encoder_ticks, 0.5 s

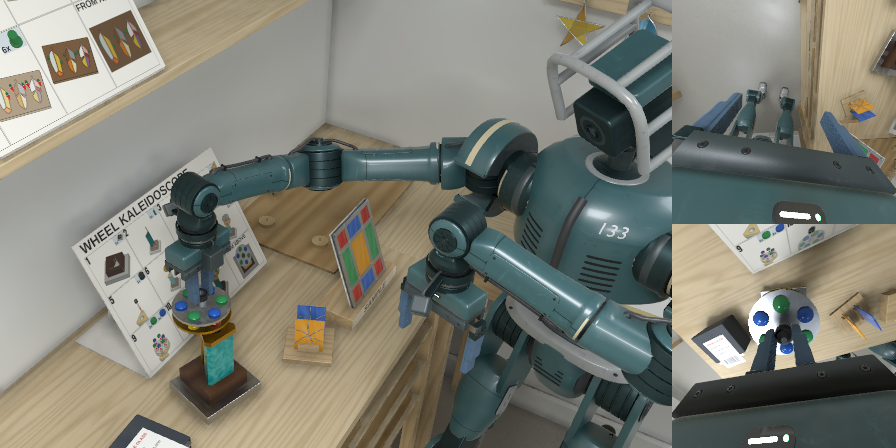R joints 77 51 -59 62 72 -104 87, 550 -443 230, 0 0 -100, -99 -17 0, 22. L joints 103 9 -81 87 -77 102 -99, 415 -31 339, 0 0 -100, 0 -100 0, 110. Torso joints 454. Base. Camera 1119 415 1145, -58 -55 -60, -72 69 6
2921,2625,1379,2753,2870,866,3037,22,3220,2145,1130,3041,1167,3204,923,110,454,0,0,2048

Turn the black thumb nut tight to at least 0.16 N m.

2917,2623,1387,2752,2864,862,3114,14,3220,2145,1130,3041,1167,3204,923,110,454,0,0,2048
